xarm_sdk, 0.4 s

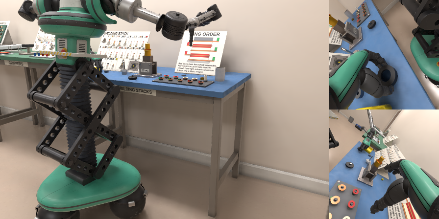R 463 -310 980, 0 43 -90, 0 90 43, 96, tips 15 -12 123, 21 106 124, 4 106 125, -13 107 122, -28 104 102. L 295 256 770, 0 0 -100, -18 98 0, 51, tips 15 -12 124, 24 -78 126, 6 -78 125, -9 -41 57, -21 -40 52. Base. Camera -792 -1146 1049, 76 58 -30, 61 -79 -1
right.set_servo_cartesian([463.1, -310.1, 980.5, 154.8, 0.0, -179.8])
right.set_gripper_position(850)
right.move_thumb(15.0, -12.1, 123.1)
right.move_index(21.1, 105.7, 124.2)
right.move_middle(4.0, 106.3, 125.3)
right.move_ring(-12.5, 106.7, 121.6)
right.move_little(-28.1, 104.4, 102.2)
left.set_servo_cartesian([294.9, 256.1, 770.3, 179.7, 0.1, -169.7])
left.set_gripper_position(455)
left.move_thumb(15.3, -11.8, 124.2)
left.move_index(23.8, -78.2, 125.5)
left.move_middle(6.2, -78.2, 125.3)
left.move_ring(-9.5, -40.9, 57.4)
left.move_little(-21.2, -39.8, 52.1)
base.move(0.0, 0.0, 0.0)

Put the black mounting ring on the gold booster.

right.set_servo_cartesian([463.0, -310.2, 980.5, 154.8, 0.0, -179.8])
right.move_thumb(14.9, -12.0, 123.1)
right.move_index(21.1, 105.6, 124.2)
right.move_middle(3.9, 106.3, 125.3)
right.move_ring(-12.6, 106.7, 121.6)
left.set_servo_cartesian([320.1, 235.9, 851.4, 179.7, -0.1, -165.2])
left.set_gripper_position(318)
left.move_thumb(16.1, -27.6, 122.5)
left.move_index(22.9, -70.5, 124.7)
left.move_middle(6.2, -69.5, 123.4)
left.move_ring(-10.3, -42.6, 55.7)
left.move_little(-21.2, -40.6, 51.0)
